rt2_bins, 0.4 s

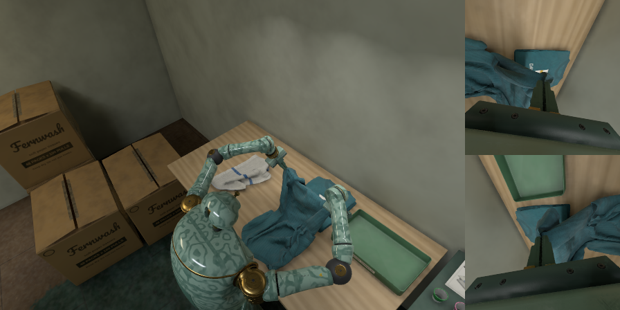R 630 -154 289, 38 27 -88, -92 -1 -40, 2. L 630 191 285, 39 -25 -89, 92 0 40, 2. Base. Camera -110 -650 1428, 34 66 -67, 81 -57 -14

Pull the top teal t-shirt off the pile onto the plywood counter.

0 128 128 128 128 128 128 248 128 128 128 128 128 128 247 128 128 128
